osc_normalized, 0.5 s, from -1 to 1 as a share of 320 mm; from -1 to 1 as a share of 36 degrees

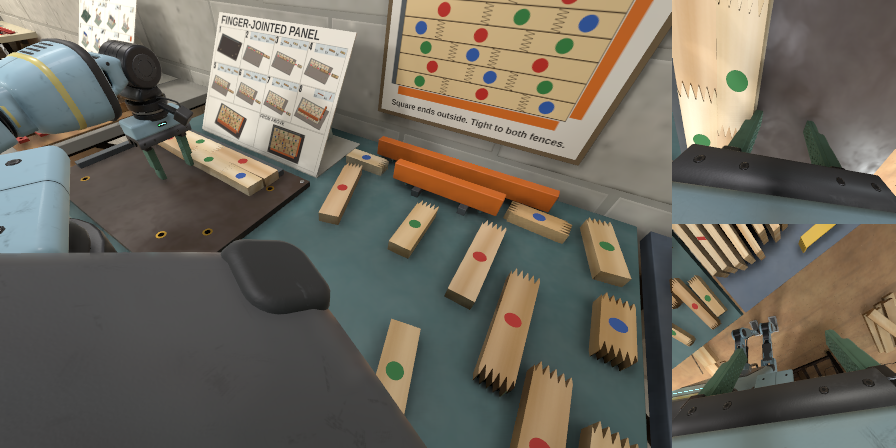R 305 -306 1158, 0 0 -100, 0 -100 0, 110. L 182 739 882, -1 1 -100, -93 -37 0, 58. Base. Head 57 44. Camera 181 69 1243, 39 61 -69, 84 -54 0

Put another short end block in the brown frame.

[0.000, 0.000, 0.000, 0.000, 0.000, 0.000, -1.00, 0.011, -0.021, 0.166, -0.018, -0.005, 0.109, 0.14, 0.000, 0.000, 0.000, 0.000, 0.000]
